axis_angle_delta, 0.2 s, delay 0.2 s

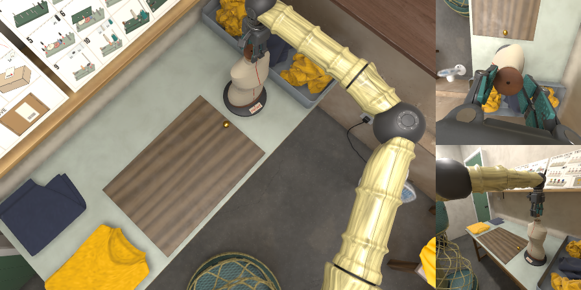R 882 -452 419, -1 1 -100, 98 17 -1, 52. Base. Camera 375 -90 1452, 24 -11 -97, -43 -90 -1

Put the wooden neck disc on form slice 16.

position: 0.6 -0.8 -0.6; rotation: -0.63 -0.62 0.46 0.7; gripper: 4.3
base: 0.0 0.0 0.0
